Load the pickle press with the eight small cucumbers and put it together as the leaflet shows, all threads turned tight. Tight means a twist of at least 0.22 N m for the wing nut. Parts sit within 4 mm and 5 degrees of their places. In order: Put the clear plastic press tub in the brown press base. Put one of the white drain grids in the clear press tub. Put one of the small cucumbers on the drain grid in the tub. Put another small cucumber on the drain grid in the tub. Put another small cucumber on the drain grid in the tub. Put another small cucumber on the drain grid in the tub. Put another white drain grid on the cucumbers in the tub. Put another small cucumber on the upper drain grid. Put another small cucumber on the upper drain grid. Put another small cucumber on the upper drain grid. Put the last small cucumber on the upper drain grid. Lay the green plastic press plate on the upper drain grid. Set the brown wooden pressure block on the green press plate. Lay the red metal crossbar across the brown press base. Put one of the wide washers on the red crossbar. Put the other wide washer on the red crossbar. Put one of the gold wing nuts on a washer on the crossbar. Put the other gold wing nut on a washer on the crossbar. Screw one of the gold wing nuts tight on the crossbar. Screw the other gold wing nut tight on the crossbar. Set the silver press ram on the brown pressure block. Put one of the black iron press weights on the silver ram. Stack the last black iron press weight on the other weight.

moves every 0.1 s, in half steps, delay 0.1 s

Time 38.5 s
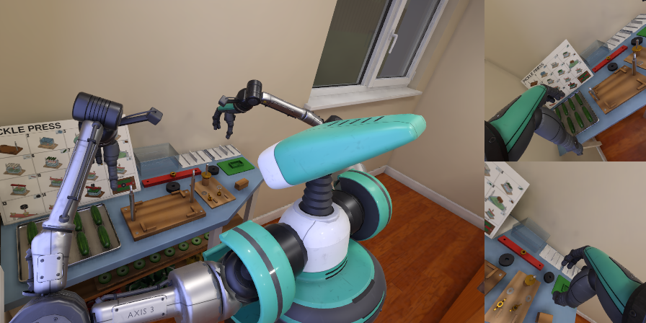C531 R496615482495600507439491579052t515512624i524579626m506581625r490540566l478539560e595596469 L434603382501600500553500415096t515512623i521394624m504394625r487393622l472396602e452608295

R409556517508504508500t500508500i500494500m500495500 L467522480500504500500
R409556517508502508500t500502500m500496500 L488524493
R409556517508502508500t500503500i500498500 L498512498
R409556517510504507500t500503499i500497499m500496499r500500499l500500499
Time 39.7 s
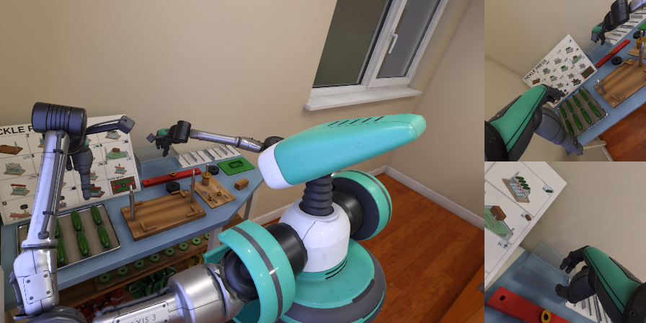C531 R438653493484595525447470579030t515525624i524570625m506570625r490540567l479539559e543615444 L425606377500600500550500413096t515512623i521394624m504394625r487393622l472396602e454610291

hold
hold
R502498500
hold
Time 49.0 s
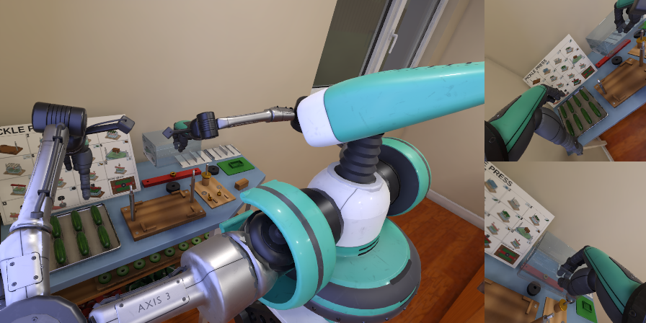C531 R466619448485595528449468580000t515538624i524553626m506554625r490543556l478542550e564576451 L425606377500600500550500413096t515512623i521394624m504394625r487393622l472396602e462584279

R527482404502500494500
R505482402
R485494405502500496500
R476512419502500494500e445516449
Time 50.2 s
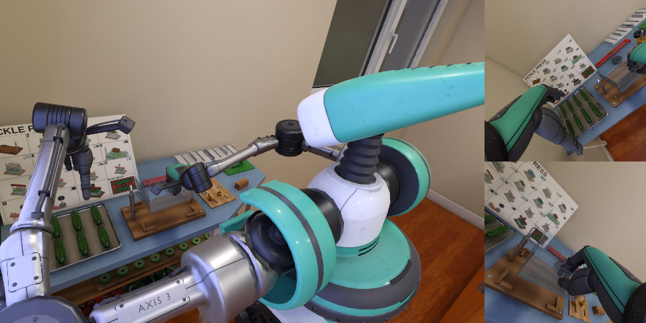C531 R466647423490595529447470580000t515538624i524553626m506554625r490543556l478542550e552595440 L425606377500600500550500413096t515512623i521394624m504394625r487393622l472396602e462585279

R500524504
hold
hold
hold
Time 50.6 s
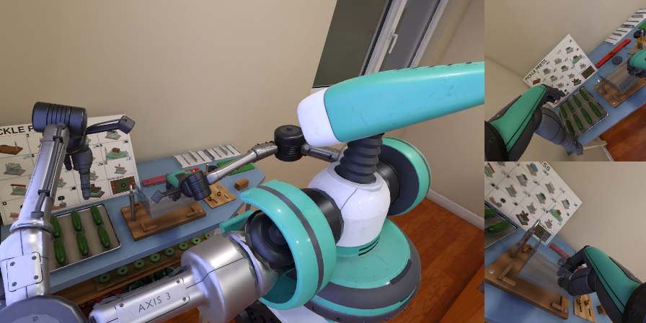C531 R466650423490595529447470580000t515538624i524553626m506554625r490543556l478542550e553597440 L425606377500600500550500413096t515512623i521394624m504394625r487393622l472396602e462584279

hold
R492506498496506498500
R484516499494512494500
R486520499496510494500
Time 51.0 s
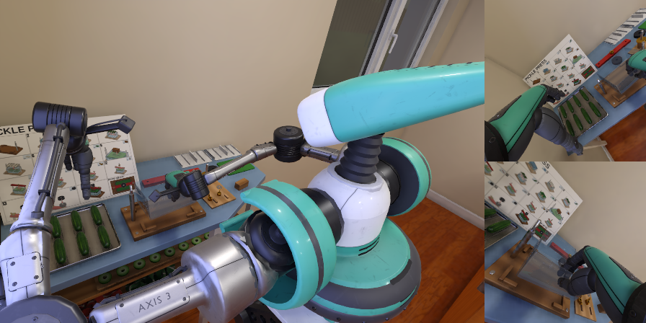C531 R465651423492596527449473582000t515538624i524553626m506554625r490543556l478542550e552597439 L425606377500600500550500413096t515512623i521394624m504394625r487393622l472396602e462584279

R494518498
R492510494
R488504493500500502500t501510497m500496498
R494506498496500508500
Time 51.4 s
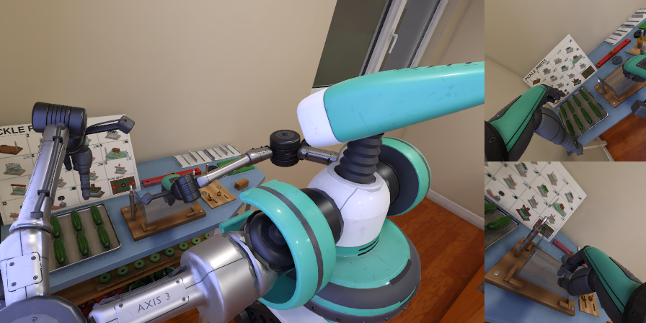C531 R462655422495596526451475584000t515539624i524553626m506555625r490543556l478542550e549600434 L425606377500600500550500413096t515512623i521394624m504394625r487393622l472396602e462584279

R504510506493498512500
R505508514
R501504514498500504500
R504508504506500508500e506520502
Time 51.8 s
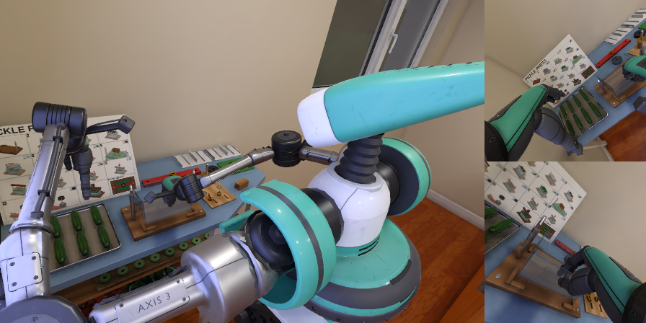C531 R462657423489597522452475584000t515538625i524553626m506554625r490543556l478542550e551601437 L425606377500600500550500413096t515512623i521394624m504394625r487393622l472396602e462584279

R508518496515500511500e508536496
R512522491517502511500e503536490
R511520489515502509500e501528490
R508514492510500507500e502520494
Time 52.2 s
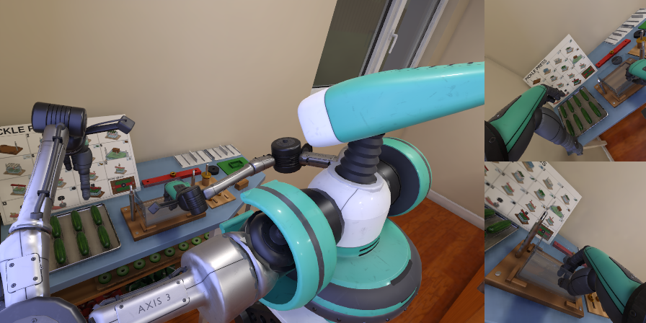C531 R464660422483594531455465582000t515538625i524553626m506554625r490543556l478542550e552606436 L425606377500600500550500413096t515512623i521394624m504394625r487393622l472396602e463584279

R506506494
hold
hold
hold
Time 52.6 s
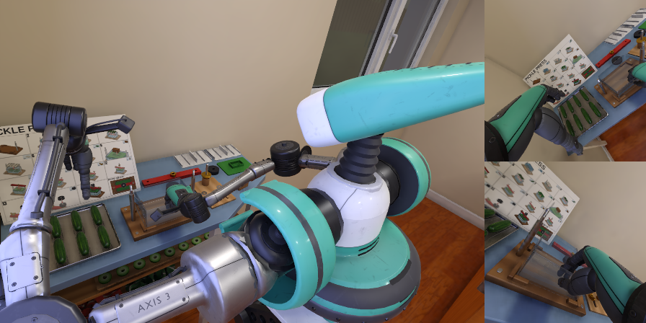C531 R464661422481592534455461581000t515538625i524553626m506555625r490543556l478542550e552609435 L425606377500600500550500413096t515512623i521394624m504394625r487393622l472396602e462585279

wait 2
R502500500t501505498i500498499m500498499
Rt500499500i500499500m500499500
Ri500501500m500501500
Rt500498500i499501500m500502500
Rt500498500i500503500m500503500
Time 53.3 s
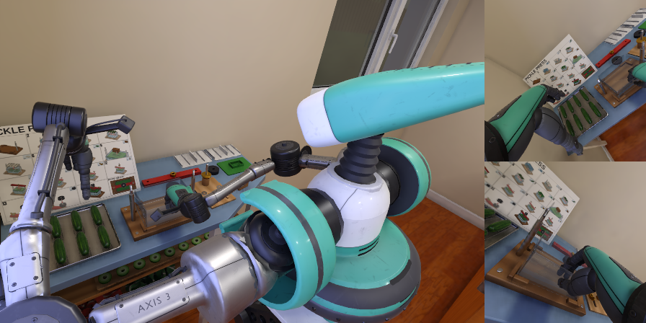C531 R465661422481592534455461581002t515537625i524554626m506555626r490543556l478542550e552609435 L425606377500600500550500413096t515512623i521394624m504394625r487393622l472396602e462585279

R500500500t500497500i500503500m500503500
Rt500493500i500510500m500507500r500498504l500499503
Rt500495500m500505500r500499504
Ri500505499r500498507l501498506
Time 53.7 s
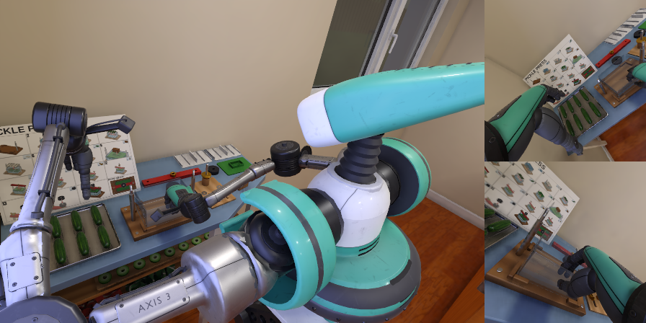C531 R465662422481592534455461581010t515534625i524558626m506560625r490543557l478542551e552609435 L425606377500600500550500413096t515512623i521394624m504394625r487393622l472396602e462585279

Rr500500504l501499503
Rr500500503
Rr500500502l500500502
R500488500r500500502
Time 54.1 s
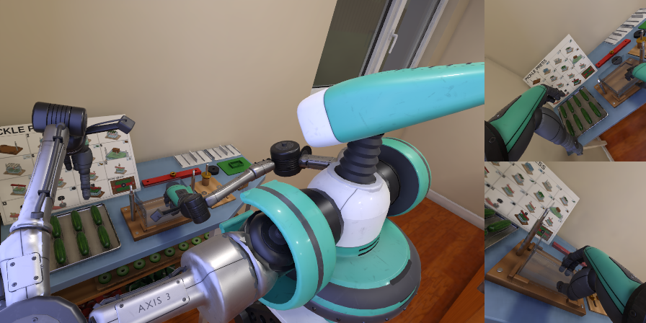C531 R465662422481592534455461581018t515530625i524563625m506563626r490541563l479540556e552609435 L425606377500600500550500413096t515512623i521394624m504394625r487393622l472396602e462585279

R500468500r500500502
R508444506l500500502
R521426515498498498500r500499501
R544432528494492494500r500499501e535442556
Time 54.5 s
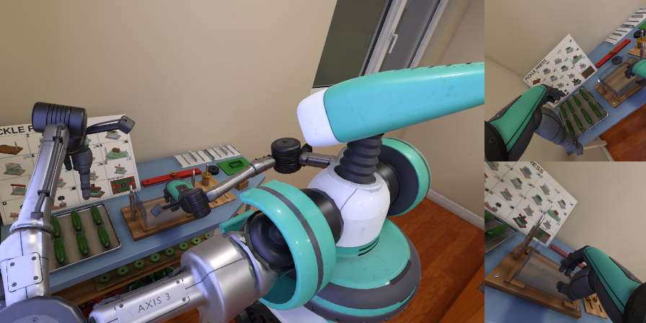C531 R465655422481592534455461581018t515530625i524563625m506563626r490541565l478540558e553606437 L425606377500600500550500413096t515512623i521394624m504394625r487393622l472396602e462585279

R569456546489488491500l501499501e562428577
R585478557485486491500e587440581
R589488559485486489500e598442575
R589488557485484489500e606450562
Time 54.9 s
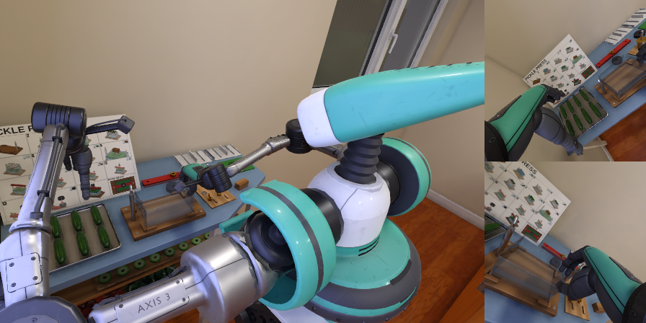C531 R481645432483595524446470579018t515530625i524563625m506563626r490540566l479539560e571590456 L425606377500600500550500413096t515512623i521394624m504394625r487393622l472396602e462584279

R589488557485484489500
R589488557485486489500
R587488557487486487500
R587488557487484487500
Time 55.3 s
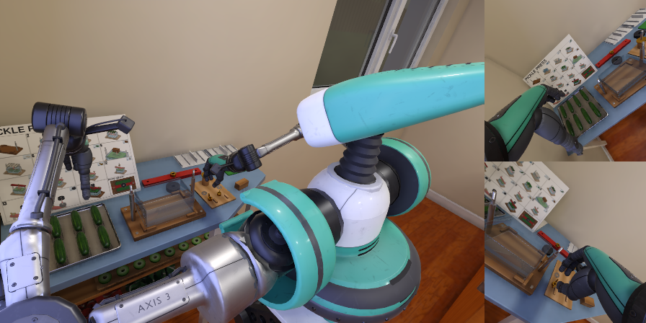C531 R500642444488598513436483574018t515530625i524563625m506563626r490540566l479539560e597584465 L425606377500600500550500413096t515512623i521394624m504394625r487393622l472396602e462585279

R585488557487486487500
R583488555487486487500e616500494
R579492554489486489500
R560506541491488490500
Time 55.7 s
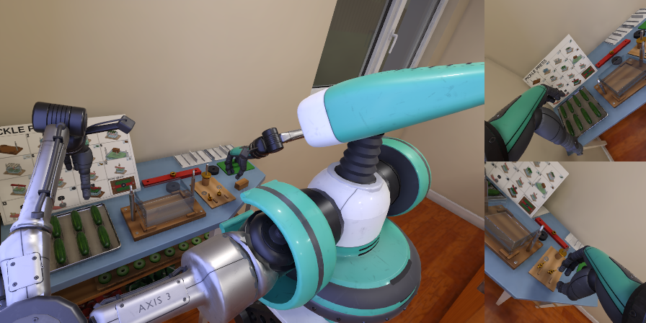C531 R516640454496600504427494569018t515530625i524563625m506563626r490540566l479539560e617583465 L425606377500600500549500413096t515512623i521394624m504394625r487393622l472396602e462584279

R533524522
R513526509
R504514504
hold
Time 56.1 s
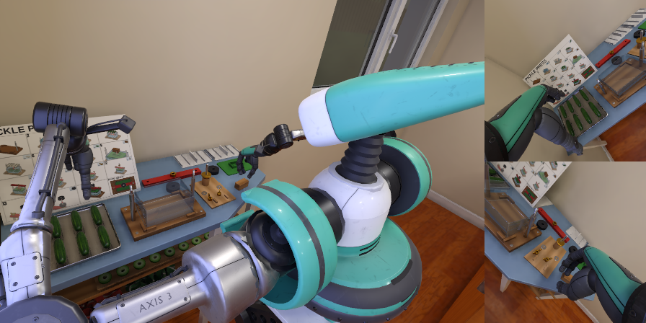C531 R525643460500600500424500565018t515530625i524563625m506563626r490540566l479539560e628585463 L425606377500600500550500413096t515512623i521394624m504394625r487393622l472396602e463584279

R500500498
hold
hold
hold
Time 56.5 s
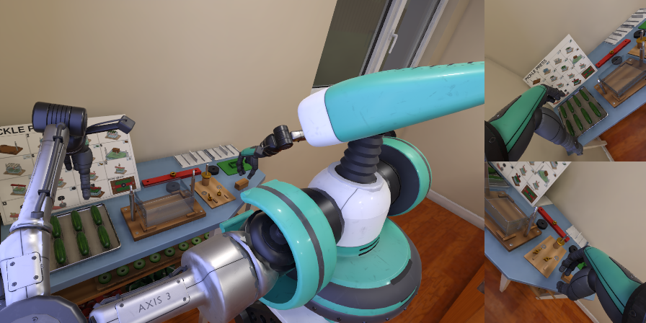C531 R525644460500600500424500565018t515530625i524563625m506563626r490540566l479539560e628585463 L425606377500600500550500413096t515512623i521394624m504394625r487393622l472396602e462584279

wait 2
Lr500502500
Li501500500m501500500r500520501l501508504
Li502500500r501551487l503537506
Li502500500m502500500r502562457l507561486
Lr502541448l506553460
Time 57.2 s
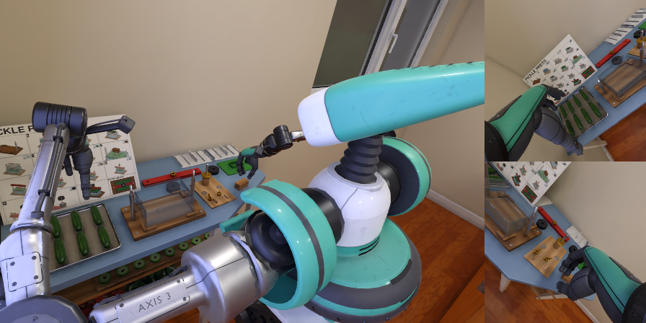C531 R525644460500600500424500565018t515530625i524563625m506563626r490540566l479539560e628585463 L425606377500600500550500413096t515512623i522395624m505394625r488433616l474421609e462584279

Lr502514463l505526456
Lr501501487
hold
Lr500500498 B500500499
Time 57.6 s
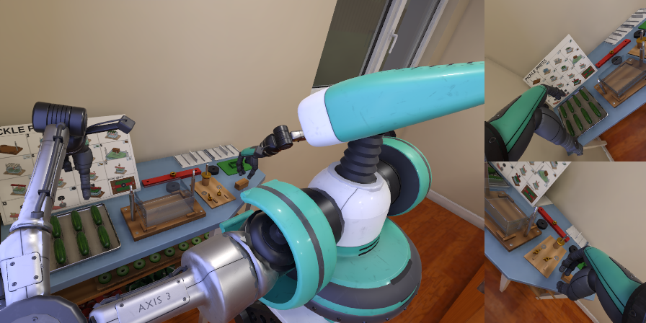C531 R525644460500600500424500565018t515530625i524563625m506563626r490540566l479539560e628585463 L425606377500600500550500413096t515512623i523394624m506394625r490460570l479462564e462584279

Ll500500498 B502497492
Lr500500498 B507490480
Lr500500498l500500498 B512483465
B515477452
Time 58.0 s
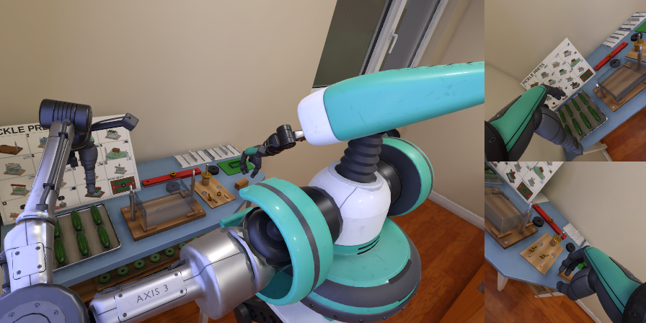C531 R530643463500600501426499568018t515530625i524563625m506563626r490540566l479539560e631585463 L426606384500600501546501411096t515512623i523394624m506394625r490460568l479462562e461584284

B518472441
Ll500499499 B520468434
B522466429
B522465427
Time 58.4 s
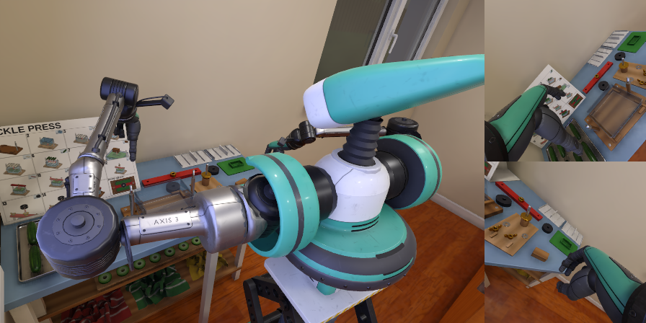C531 R557644484500600500440500580018t515530625i524563625m506563626r490540566l479539560e654585464 L440606425500600500529500404096t515512623i523394624m506394625r490460567l479461560e456584316

B521465428
B520467432
R502498498 B518472440
B515477450
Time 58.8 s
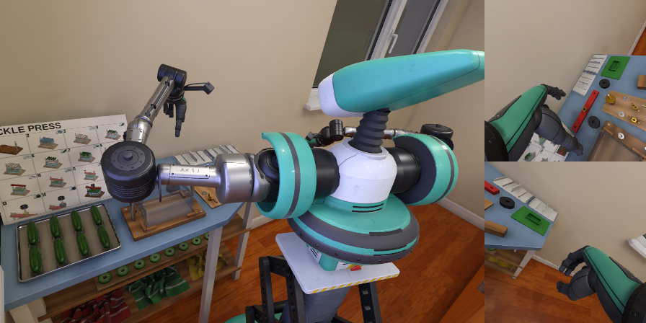C531 R595644501500600500460500592018t515530625i524563625m506563626r490540566l479539560e688585458 L469606471500600500506500400096t515512623i523394624m506394625r490460567l479461560e459584366

B511483463
B507489477
B503496491
hold
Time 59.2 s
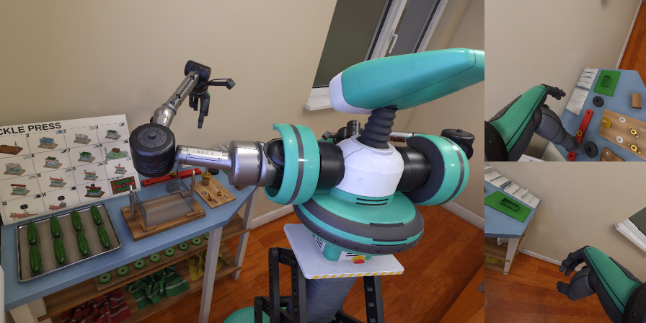C531 R609644505500600500467500594018t515530625i524563625m506563626r490540566l479539560e698585455 L480606484499600500499500400096t515512623i523394624m506394625r490460567l479461560e462584380

hold
hold
hold
hold
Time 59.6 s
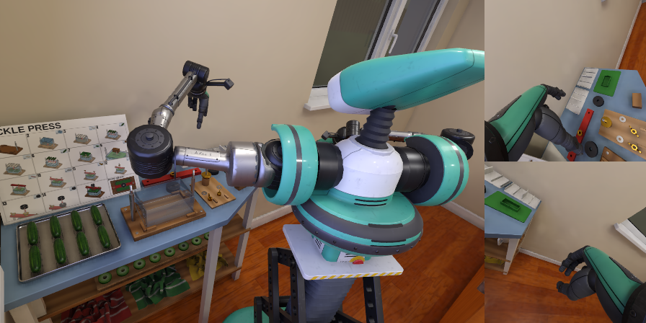C531 R607644504500600500467500594018t515530625i524563625m506563626r490540566l479539560e698585455 L479606483500600500499500400096t515512623i523394624m506394625r490460567l479461560e462584380

hold
hold
L498502500i501502501
L495514512500506502500t500494501i500509501m500506500
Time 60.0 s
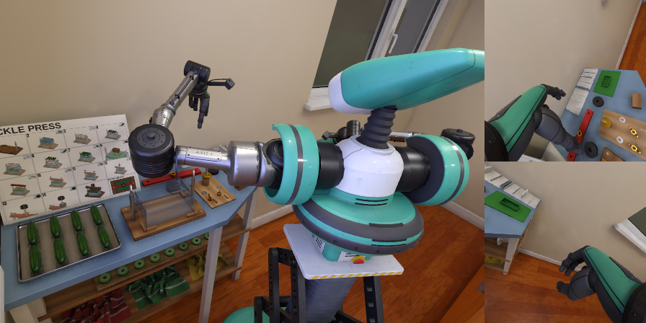C531 R608644504500600500467500594018t515530625i524563625m506563626r490540566l479539560e698585455 L479606483500600500499500400096t515512623i523394624m506394625r490460567l479461560e462584380

L491530527500516506500t500489501i500514501m500512500
L488548543502524508500t500489501i500512500m500512500
L483562553503530510500t500488500i500510500m500512500
L479570557503534510500t500488500i500511500m500512500
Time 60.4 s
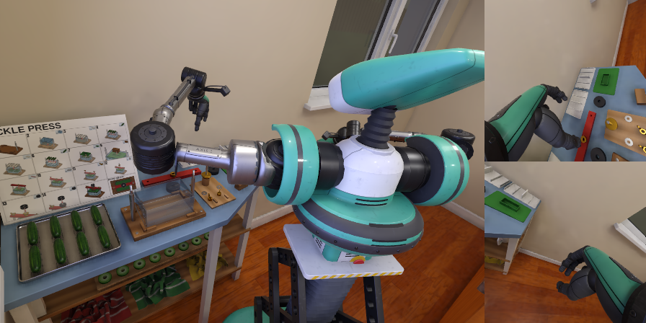C531 R608644504500600500467500594018t515530625i524563625m506563626r490540566l479539560e698585455 L476616492494600501483500402075t515499624i523410626m506408625r490460567l479461560e462584386

L479572559505536512500t500487500i500511500m500512500
L481570559505536512500t500487500i500511500m500512500
L481570559505534512500t500489500i500512500m500512500
L479570559507534510500t500490500i500512500m500512500
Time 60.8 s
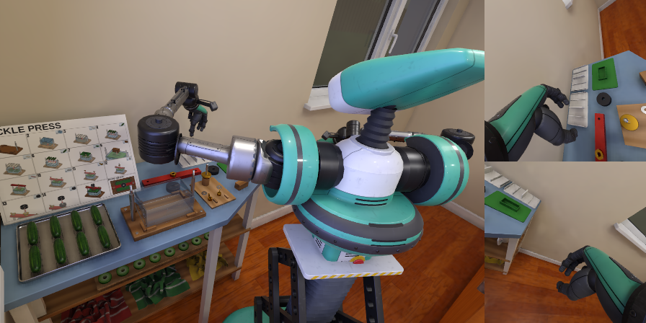C531 R608644504500600500467500594018t515530625i524563625m506563626r490540566l479539560e698585455 L472629503488599505460500408048t515485624i523423626m506421625r490460567l479461560e462584394

L479572559509534510500t500491500i500506500m500511500
L479572559509534510500t500491500i500505500m500505500
L479570559509536510500t500497500m500504500e522520573
L479570559509536510500t500496500e530526576
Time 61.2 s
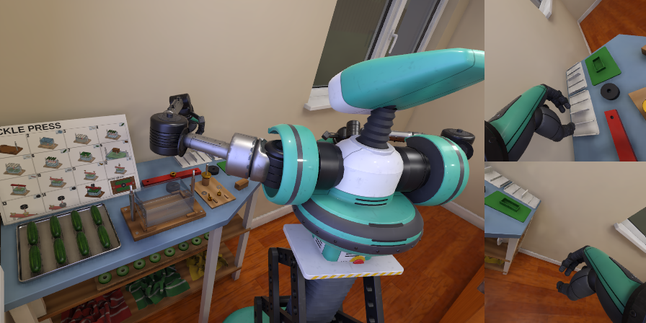C531 R608644504500600500467500594018t515530625i524563625m506563626r490540566l479539560e698585455 L468645516484598513438500421027t515474624i523433626m506433625r490460567l479461560e465586408

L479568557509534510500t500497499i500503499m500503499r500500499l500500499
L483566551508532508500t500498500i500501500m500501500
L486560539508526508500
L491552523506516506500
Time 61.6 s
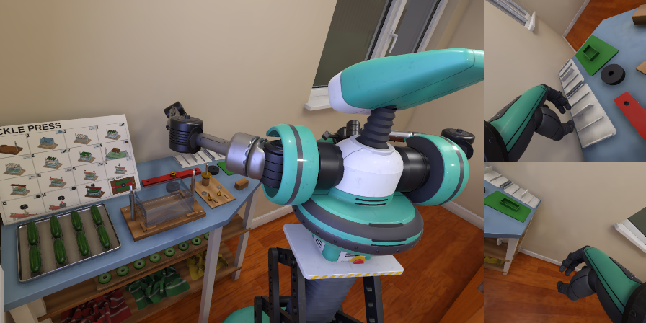C531 R608644504500600500467500594018t515530625i524563625m506563626r490540566l479539560e698585455 L464660528483596523421501439021t515472624i523435625m506435625r490460566l479461559e473594425

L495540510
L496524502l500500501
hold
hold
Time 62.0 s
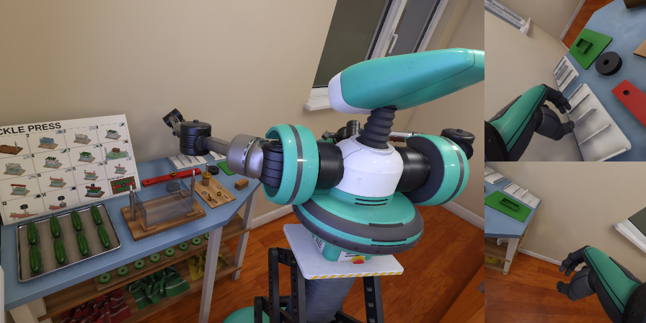C531 R608644504500600500467500594018t515530625i524563625m506563626r490540566l479539560e698585455 L463667531482595525418500443022t515472624i523435626m506435625r490460566l478461560e480600432

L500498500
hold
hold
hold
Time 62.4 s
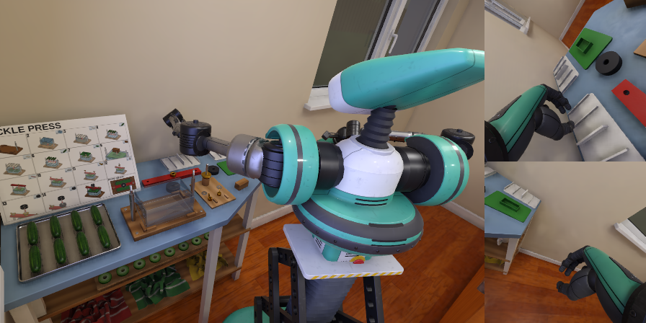C531 R608644504500600500467500594018t515530625i524563625m506563626r490540566l479539560e698585455 L463667531482595526418500442022t515472625i523435626m506435625r490460566l478461560e480600432

L489492489
L477486475500498500500
L464482464500496500500
L460484458
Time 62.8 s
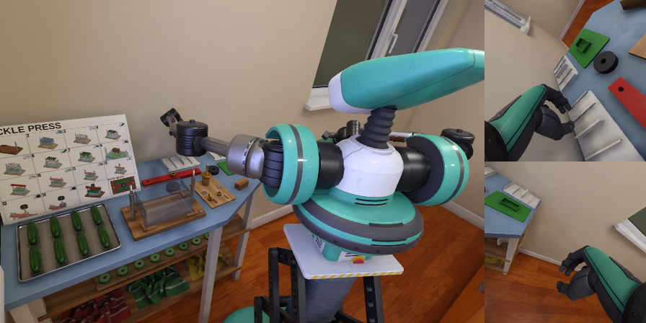C531 R608644504500600500467500594018t515530625i524563625m506563626r490540566l479539560e698585455 L460665527482595525419500442022t515472625i523435626m506435625r490460566l478461560e477599430

L470502470
L487520487
L498520498
hold
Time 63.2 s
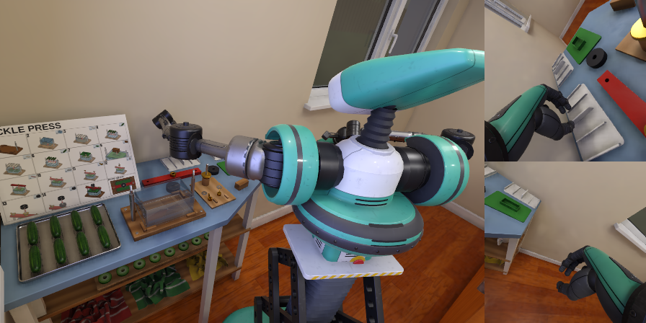C531 R608644504500600500467500594018t515530625i524563625m506563626r490540566l479539560e698585455 L454667522482595525419500441022t515472625i523435626m506435625r490460566l478461560e474600425

hold
hold
hold
hold
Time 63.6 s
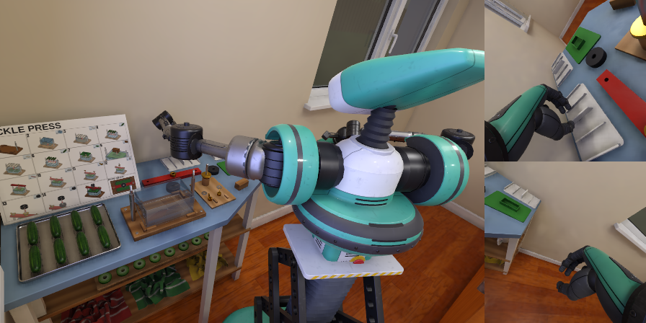C531 R608644504500600500467500594018t515530625i524563625m506563626r490540566l479539560e698585455 L454667522482595525419500441022t515472625i523435626m506435625r490460566l478461560e474600425

L502512500
L502524500500498500500
L502532500
L500532500e511510513
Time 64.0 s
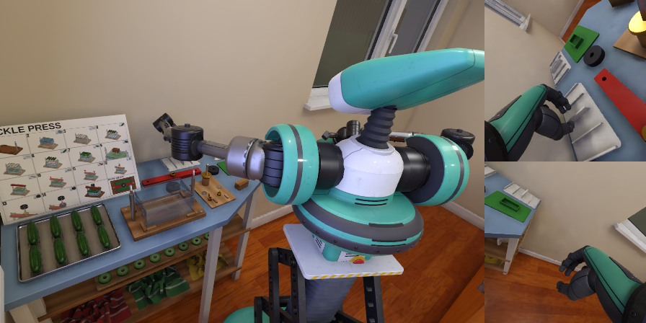C531 R608644504500600500467500594018t515530625i524563625m506563626r490540566l479539560e698585455 L455670522482595525420500440022t515472625i523435626m506435625r490460566l478461560e475601425

L500532500e513510515
L500524500500500500500e511510513
L502516498e504508508
Le500502500
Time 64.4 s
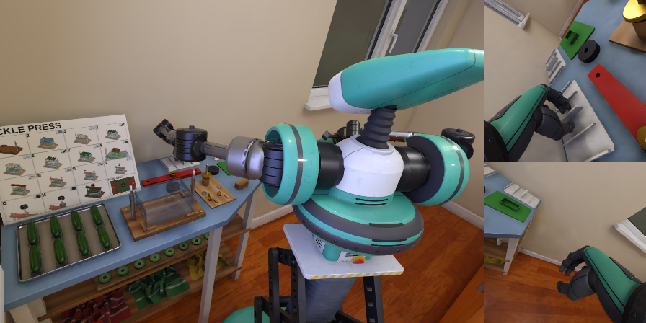C531 R608644504500600500467500594018t515530625i524563625m506563626r490540566l479539560e698585455 L455677522482595525420500440022t515472625i523435626m506435625r490460566l478461560e477604428

hold
Lt500497500i500504500m500503500
L500498500t500495500i500506500m500505500
Lt500495500i500506500m500505500
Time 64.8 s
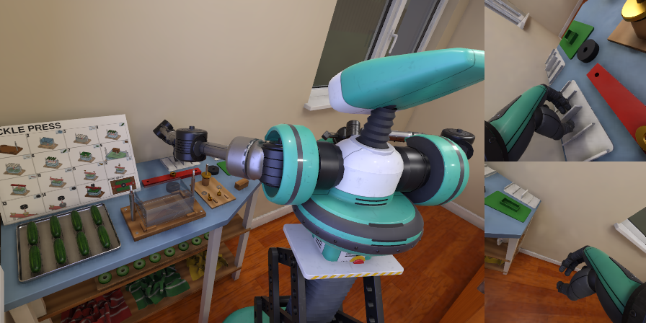C531 R608644504500600500467500594018t515530625i524563625m506563626r490540566l479539560e698585455 L455677522482595525420500440017t515470625i524438626m506437626r490460566l478461560e477604428

Lt500495500i500506500m500505500
Lt500495500i500506500m500505500
Lt500495500i500507500m500505500
Lt500495500i500506500m500506500
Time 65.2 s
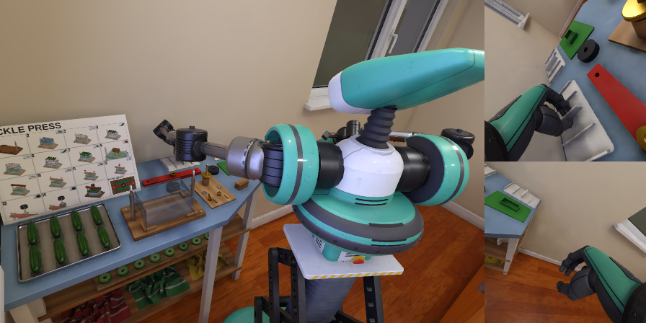C531 R608644504500600500467500594018t515530625i524563625m506563626r490540566l479539560e698585455 L455677522482595525420500440004t515464625i524445626m506444626r490460566l478461560e477603428

Lt500495500m500506500
Lt500496499i499504499m500501499l501500499
Lt501492497i499505498m500502498r500499498l501500497
Lt501490496i499506497m500502497r500500497
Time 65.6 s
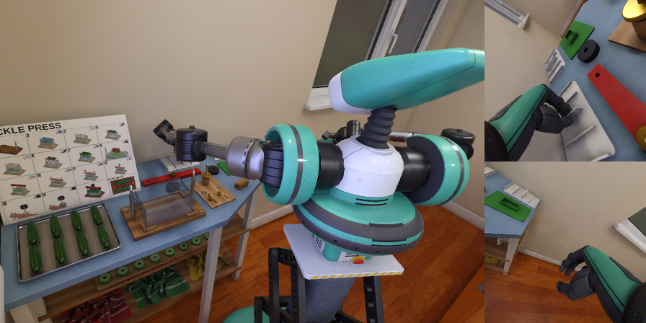C531 R608644504500600500467500594018t515530625i524563625m506563626r490540566l479539560e698585455 L455676522482595525420500440001t515463625i524447626m506446626r490460566l479461559e477603428

Lt501488496i499507497m500505498r500500497l501500497
Lt501489497r500500497l501500497
Li498507498r500500497
hold
